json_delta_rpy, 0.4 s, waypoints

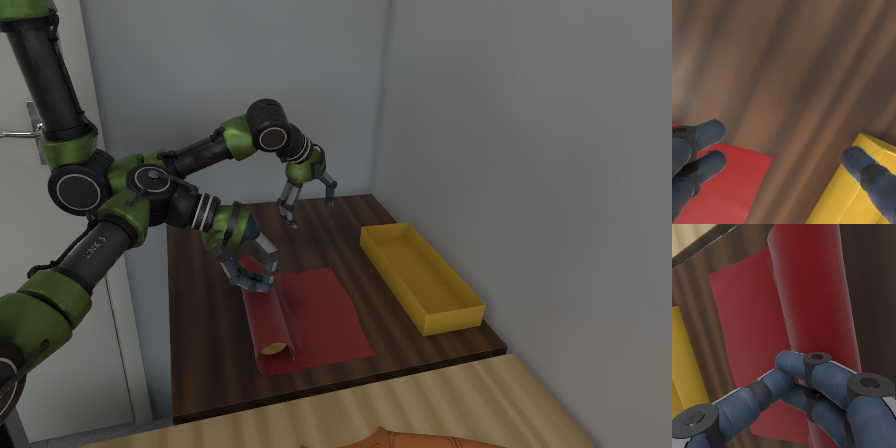R 411 3 901, 49 -14 -86, -85 13 -51, 0, tips 0 -2 143, 12 3 145, -12 3 145. L 547 217 912, 16 7 -99, 92 36 17, 79, tips 0 49 146, 12 -48 147, -12 -47 147. Base. Camera 303 -651 1379, 29 83 -48, 95 -29 7

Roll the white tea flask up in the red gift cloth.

{"right": {"position": {"x": -19.0, "y": 25.3, "z": -14.2}, "rotation": {"roll": 0.1, "pitch": -14.3, "yaw": 10.8}, "thumb": {"thumb_x": 0.0, "thumb_y": 5.0, "thumb_z": -3.2}, "index": {"index_x": 0.0, "index_y": -4.8, "index_z": -1.6}, "middle": {"middle_x": 0.0, "middle_y": -5.8, "middle_z": -2.5}}, "left": {"position": {"x": 4.8, "y": 5.2, "z": 0.4}, "rotation": {"roll": 0.8, "pitch": -2.4, "yaw": 0.5}, "thumb": {"thumb_x": 0.0, "thumb_y": 0.2, "thumb_z": 0.0}, "index": {"index_x": 0.0, "index_y": -0.3, "index_z": 0.0}, "middle": {"middle_x": 0.0, "middle_y": -0.3, "middle_z": 0.0}}, "base": {"forward": 0.2, "left": -0.2, "turn_left": 0.0}}
